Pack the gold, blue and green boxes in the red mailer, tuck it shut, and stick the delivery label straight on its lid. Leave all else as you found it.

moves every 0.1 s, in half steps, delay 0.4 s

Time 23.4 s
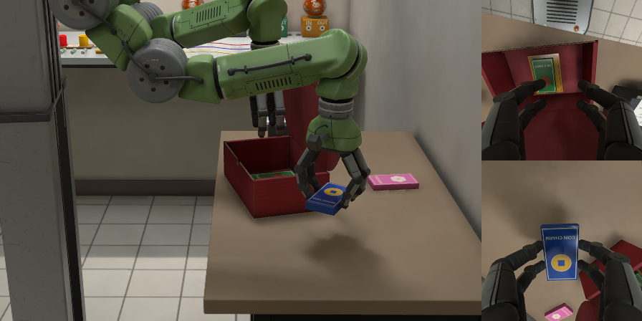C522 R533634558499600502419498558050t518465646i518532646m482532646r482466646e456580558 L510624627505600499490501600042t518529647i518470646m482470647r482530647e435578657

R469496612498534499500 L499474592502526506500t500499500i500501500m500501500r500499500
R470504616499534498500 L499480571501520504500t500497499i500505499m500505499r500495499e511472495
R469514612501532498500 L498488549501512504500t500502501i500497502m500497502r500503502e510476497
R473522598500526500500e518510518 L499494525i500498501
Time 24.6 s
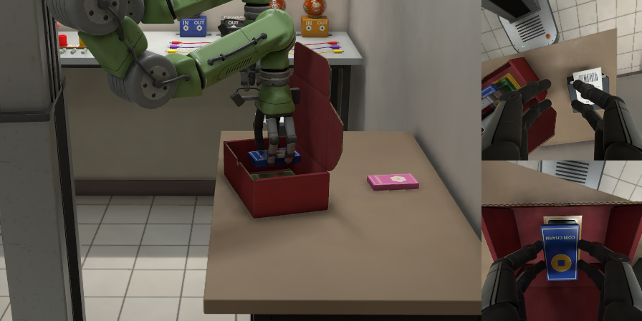C522 R515639611500600499473501596050t518466646i518532646m482532646r482466646e455585564 L506614664500600498525502597033t518525647i518475647m482475647r482525647e432568655

R498502499
hold
hold
hold
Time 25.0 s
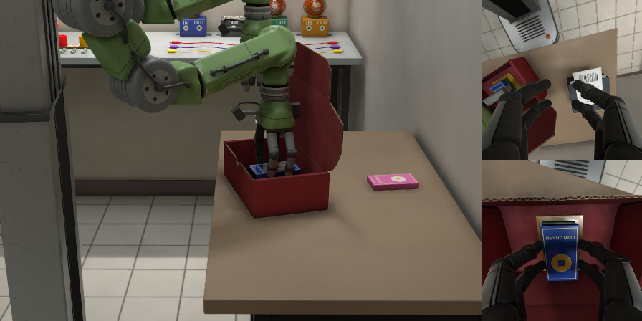C522 R515646612500600500473500596050t518466646i518532646m482532646r482466646e454587564 L506614664500600498525502597033t518525647i518475647m482475647r482525647e432568655

hold
L499500498
R497498497
L499498498
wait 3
R500498500t500505499i500493499m500493499r500507499
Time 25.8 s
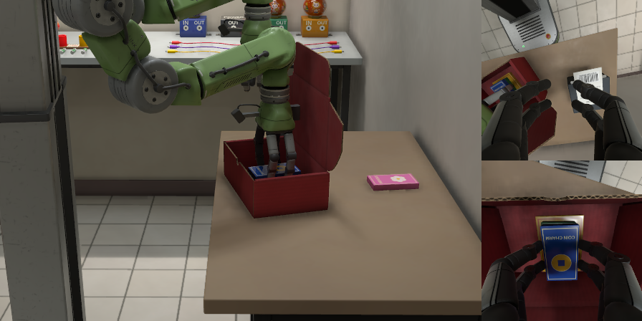C522 R515646611500600500473500596050t518466646i518532646m482532646r482466646e454587563 L507614664500600498525502597033t518525647i518475647m482475647r482525647e432568655

R500496500t500499500i500499500m500499500r500501500
Ri500501500m500501500r500499500
R498492499t500499500i500502500m500502500r500499500
R498474499t500498500i500502500m500502500r500498500
R497454497t500497500i500502500m500502500r500498500
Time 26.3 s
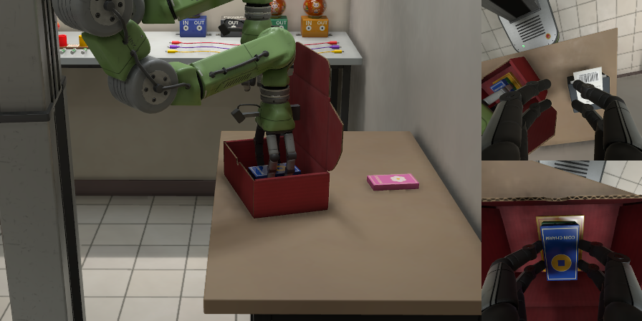C522 R515646611500600500473500596052t518465646i518532646m482533646r482465646e454587563 L507614664500600498525502597033t518525647i518475647m482475647r482525647e432568655

R498448486501496498500t500493500i500508500m500508500r500493500
R500452471503492497500t500495500i500508500r500494500
R510454443504482499500
R520458415504472499500
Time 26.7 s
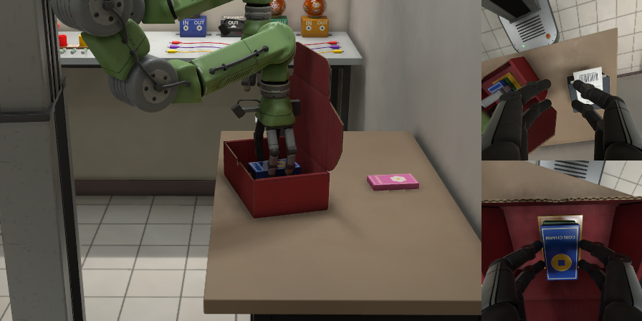C522 R515640611501600500473500596057t518462647i518535646m482535646r482463646e454586563 L507614664500600498525502597033t518525647i518475647m482475647r482525647e432568655

R530462397504464499500
R534466390501458498500
R539468388501452498500
R543470393501448498500
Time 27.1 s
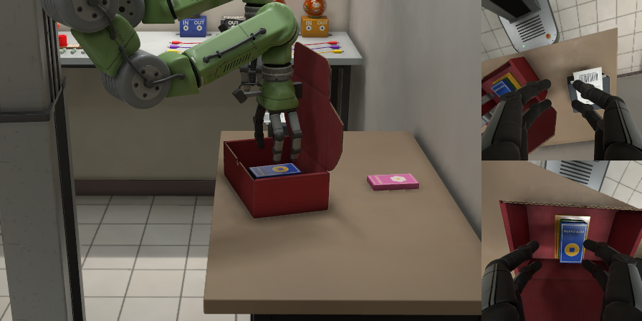C522 R517630599502600504460497592069t518457647i518542646m482542646r482458646e450583559 L507614664500600497525502597033t518525647i518475647m482475647r482525647e432568655

R549472408501442496500
R555474425499434496500
R560476444499430496500
R562476456498428494500
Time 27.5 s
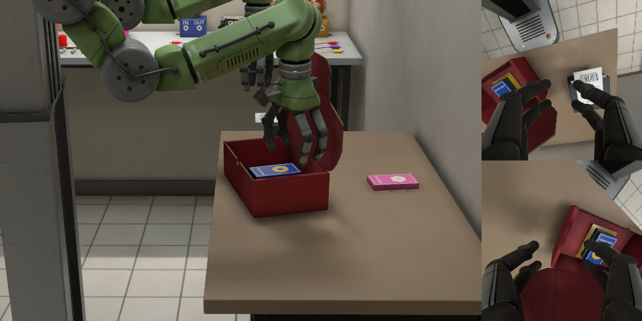C522 R525623576502600508431496572069t518457647i518542646m482543646r482457646e450579558 L507614664500600498525502597033t518525647i518475647m482475647r482525647e432568655

R560478465498430494500
R555480473499436496500
R538484482499452496500
R524488489499468496500
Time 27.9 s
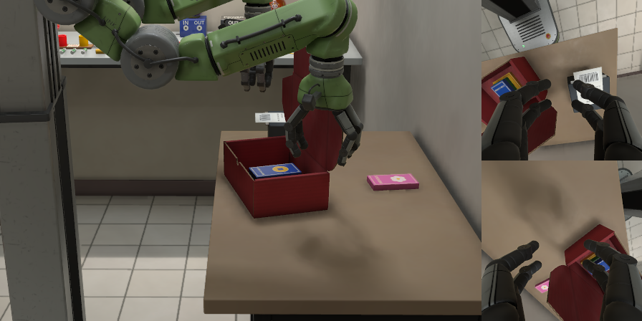C522 R538618563500600509404498529069t518457647i518542646m482543646r482457646e463572558 L507614664500600498525502597033t518525647i518475647m482475647r482525647e432568655

R509494495
R500496500499496498500
hold
hold
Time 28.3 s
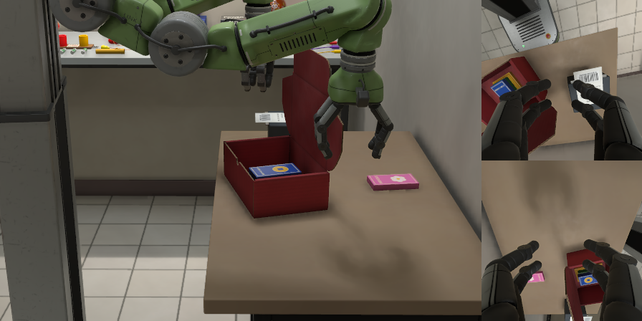C522 R548615558499600509400500492069t518457647i518542646m482543646r482457646e473567557 L507614664500600498525502597033t518525647i518475647m482475647r482525647e432568655

hold
hold
B497497503
B489488513
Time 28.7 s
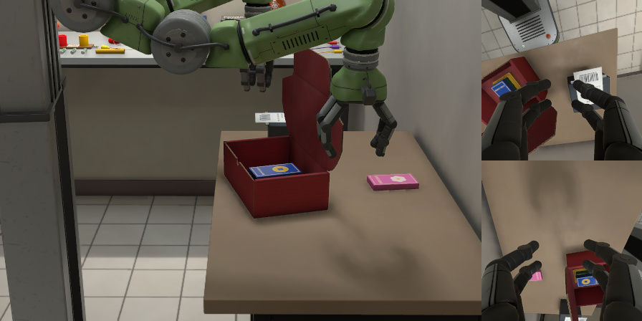C522 R548615558499600508400500490069t518457647i518542646m482543646r482457646e473567557 L507614664500600498525502597033t518525647i518475647m482475647r482525647e432568655

L495498497 B479477526
R491498492502500499500 B471467536
L490494486501500498500 B466462540
R493498490 B466462540
B471468534
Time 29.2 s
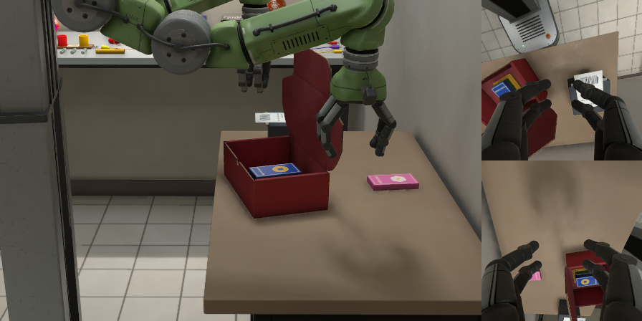C522 R547615559499600508401500486069t518457647i518542646m482543646r482457646e470567553 L501615663500600497521503598033t518525647i518475647m482475647r482525647e426568650

L506502507 B480478524
B491491511
hold
hold
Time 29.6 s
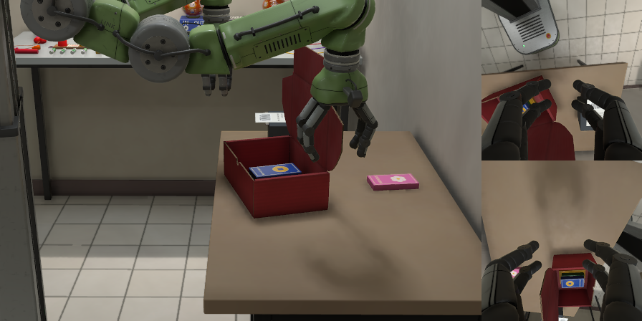C522 R537614553498600509403501475069t518457647i518542646m482543646r482457646e464567542 L480613651501600498510502600033t518525647i518475647m482475647r482525647e408569633

hold
hold
hold
hold
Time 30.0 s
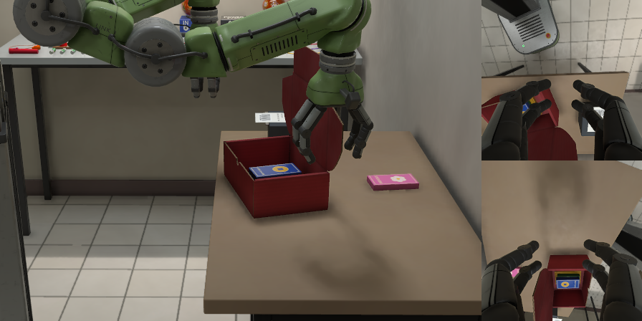C522 R538615555498600508404500473069t518457647i518542646m482543646r482457646e464567540 L479614652501600497508503600033t518525647i518475647m482475647r482525647e406569630

hold
hold
hold
R512494513t500502500i500498500m500498500r500503500 L514498511500514500500
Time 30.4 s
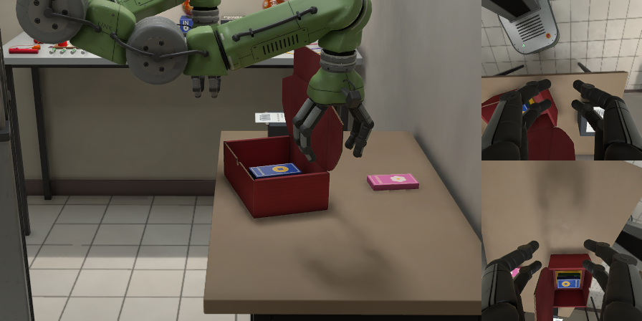C522 R537614554498600509404500473069t518457647i518542646m482543646r482457646e463567540 L478614651501600498508502600033t518525647i518475647m482475647r482525647e406568630

R523488520t500508500i500492500m500492500r500508500 L530496516499528498500
R533484528t500512500i500488500m500488500r500512500 L551494524497546497500
R541484532t500512500i500488500m500488500r500512500 L566494532497560497500
R538484530t500511500i500489500m500489500r500511500 L576492538499566496500
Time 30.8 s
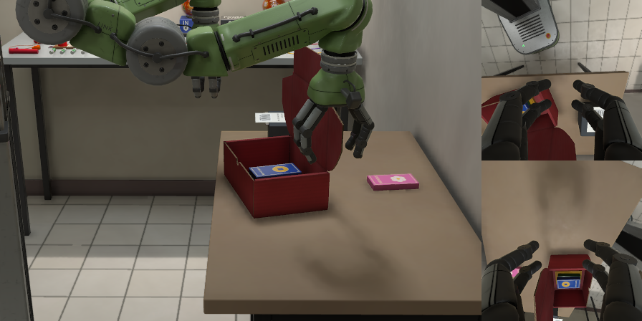C522 R538614556498600508404500473069t518458647i518542646m482542646r482458646e465567540 L480614652501600498512502599033t518525647i518475647m482475647r482525647e407568631

R525490522t500504499i500495499m500495499r500505499 L579492539498568494500
R509494510t500501500i500499500m500499500r500501500 L577492541498570492500
Rt500501500i500499500m500499500r500501500 L575492540498570492500
Rt500505499i500494499m500494499r500506499 L571490535500566492500
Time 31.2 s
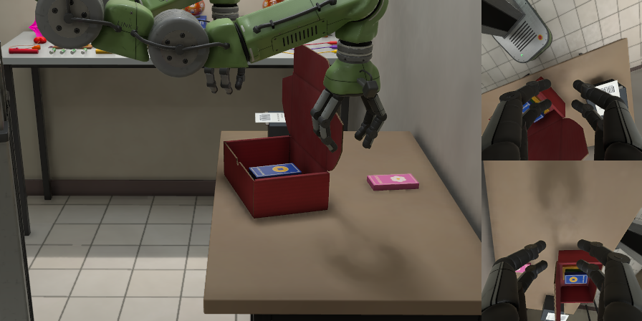C522 R547611562497600508404500473042t518472647i518529647m482530646r482471646e474564543 L493613659501600495551504586033t518525647i518475647m482475647r482525647e422565636

Rt500501500i500498500m500499500r500501500 L563492529500560492500
Rt500501500i500498500m500498500r500502500 L548494519500546494500
Rt500504499i500494499m500494499r500506499 L531496512501528496500
Rt500501500i500499500m500499500r500501500 L514498504499514498500
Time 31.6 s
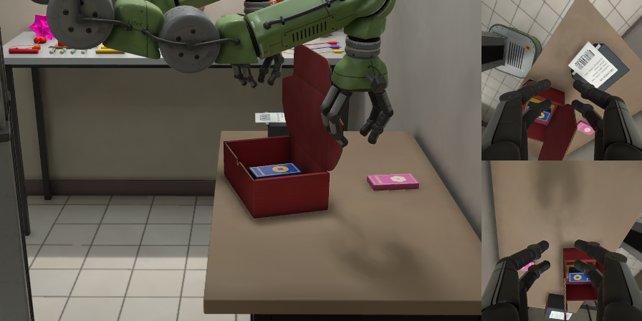C522 R548611563498600508404500473035t518475646i518526646m482526646r482474646e475564544 L511612667501600492587503549033t518525647i518475647m482475647r482525647e439560643

Rt500499501i500502501m500501501r500499501 L502498499499504498500
Rt500497501
Rr500498501
hold
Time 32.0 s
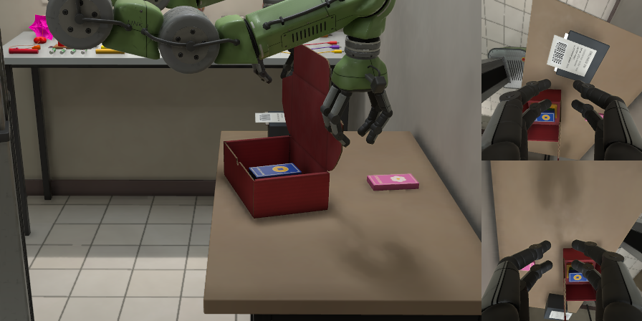C522 R548611563498600508404500473027t518478645i518521646m482522645r482478645e475564544 L518611670501600491596501527033t518525647i518475647m482475647r482525647e446557646

Rr500499500
R497502509t500505500i500495500m500495500r500505500 L502500491t500495500i500505500m500505500r500495500
R490504524 L503504476
R488506535t500505500i500494500m500495500r500505500 L507506460t500495500i500505500m500505500r500495500
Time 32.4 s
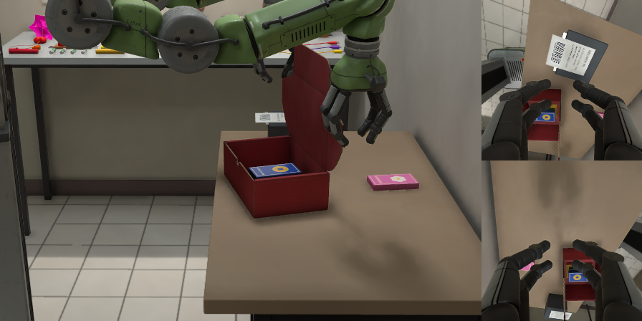C522 R548611563498600509404500473034t518475647i518525647m482524647r482476647e475564544 L518611670502600491596500527033t518525647i518475647m482475647r482525647e446558646

R485508540t500505500i500494500m500495500r500505500 L509506453t500495500i500505500m500505500r500495500
R484506543t500505500i500494500m500495500r500505500 L510508449t500495500i500505500m500505500r500495500
R486504542t500505500i500494500m500495500r500505500 L512506448t500495500i500505500m500505500r500495500
R487504539t500505500i500494500m500495500r500505500 L511504455t500495500i500505500m500505500r500495500
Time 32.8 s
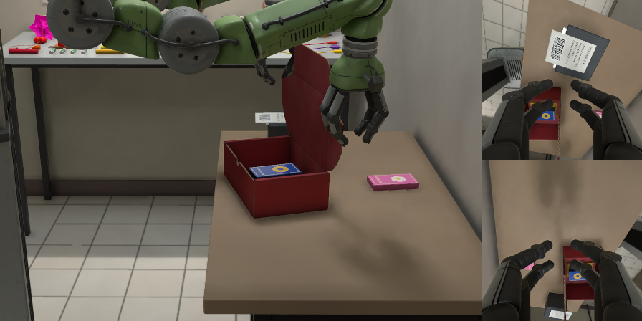C522 R547612568498600508404500473025t518480647i518521647m482520647r482480647e474565545 L520612665502600491596500527024t518520647i518480647m482480647r482520647e446559644

R488504535500500500500t500505500i500494500m500495500r500505500 L509504462t500495500i500505500m500505500r500495500
R491502526t500505500i500494500m500495500r500505500 L506502473t500495500i500505500m500505500r500495500
R495500512t500505500i500494500m500494500r500505500 Lt500495500i500505500m500505500r500495500
Rt500505500i500494500m500494500r500505500 L499498496t500495500i500505500m500505500r500495500
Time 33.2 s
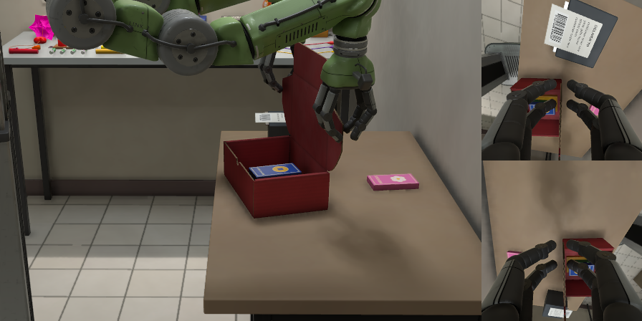C522 R544613577498600508404500473011t518486647i518514647m482514647r482485647e474566548 L522613655502600491596500527012t518514647i518485647m482485647r482515647e447560641

Rt500505500i500498499m500494500r500506500 Lt500495500i500506500m500505500r500495500
Rt500503498i500494497m500495497r500504498 Lt500499500i500501500m500503500r500497500
Rt500509495i500484492m500486492r500513493 Lt500493496i500510495m500509495r500491495
R496500499500506500500t500514492i500476487m500477487r500521488 L496500499500494500500t500487492i500519489m500518490r500482490
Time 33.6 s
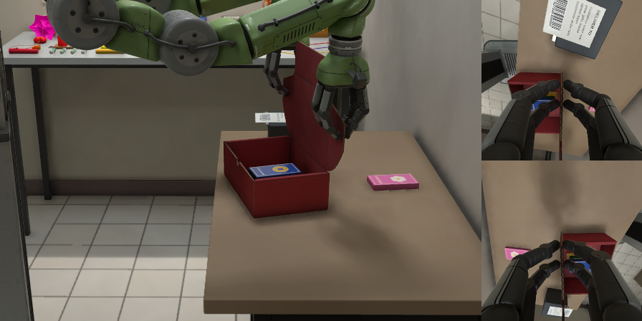C522 R543614580498600508404500473001t518492647i518508648m482509647r482491647e473566550 L523614651502600491596500527001t518508647i518491647m482491647r482509647e447561640

R491498498500518500500t500516491i500475486m500476487r500523487 L491500498500482500500t500483490i500525485m500523486r500476486
R487496498500534500500 L486498496500468500500i500523487r500478487
R480496498500548500500r500522488 L481496491500452500500m500522488r500478488
R475498499500560500500 L479498487500440500500e476510490
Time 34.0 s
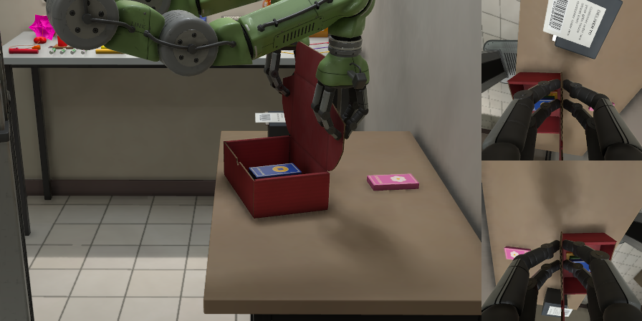C522 R543614580498600508403500474000t518493646i518507646m482507646r482493646e473566549 L523614651502600491596500529000t518507646i518493646m482493646r482507646e447561640

R473498502500568500500r500521488 L478498484500432500500
R473498506500572500500 L480498481500428500500
R474500510500574500500 L483500478500426500500
R474500512502574499500 L487500477500426500500
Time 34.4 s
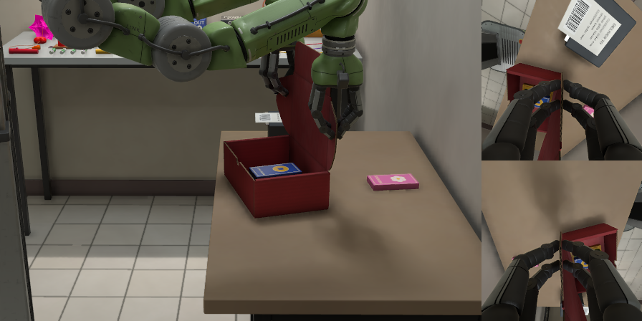C522 R540614580501600508400500508000t518493646i518506646m482507646r482494646e469570548 L520614650505600493581500559000t518506646i518493646m482493646r482506646e442563638

R476500516503574497500 L488500474499426498500
R476500518503572495500 L488500472499428496500
R476502518505568494500 L489500472500430492500
R476504516508562491500 L488504474500438487500
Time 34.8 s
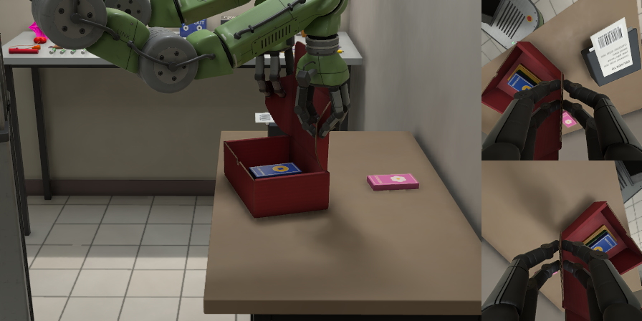C522 R535614582506600507419501559000t518493646i518506646m482507646r482494646e464574548 L517614645508600497538500592000t518506646i518493646m482493646r482506646e437568636

R474506512509552487500 L487506477499448484500
R473508508511540480500 L483508478500458479500
R470512503511528474500 L476512482503470474500
R466518498512516469500 L471518486505484467500
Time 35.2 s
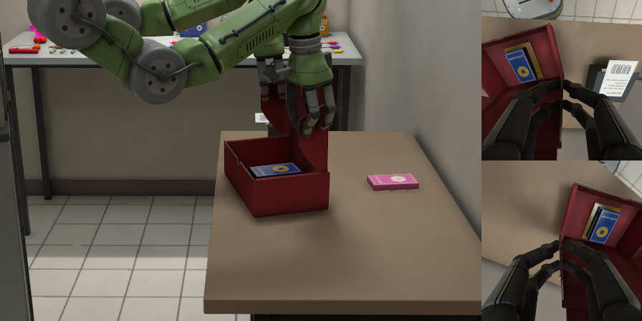C522 R530614586513599505459501591000t518493646i518506646m482507646r482493646e458579548 L515614640515599503488499599000t518506646i518493646m482493646r482506646e431573633

R465524494514506464500 L467522489509494462500
R466528491513502461500 L466528490511498461500
R468532491513500459500 L468530491511500459500
R472534490511498459500 L470532492511500459500
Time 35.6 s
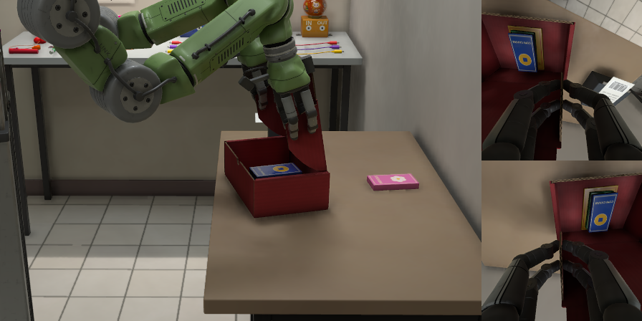C522 R525617586532594507480499598000t518493646i518506646m482506646r482493646e445586541 L511617636532594510466502594000t518506646i518493646m482493646r482506646e416580632

R474536491511498459500 L473534494513502461500
R477536492509496460500 L478536496514504462500
R481536491507496462500 L480534498512504465500
R488530493505496469500 L487528498510502472500
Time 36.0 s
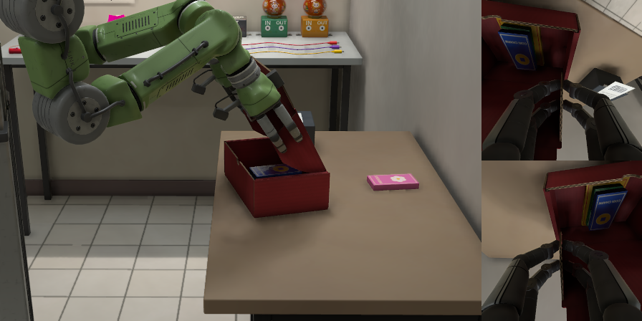C522 R519623585558580515480496598000t518493646i518506646m482507646r482494646e426589526 L505623635558579517466505594000t518506646i518493646m482493646r482506646e393584634

R493522496504496478500i500478487 L491520498509502481500
R495516497502496487500 L496514499507504488500
L498506499
hold
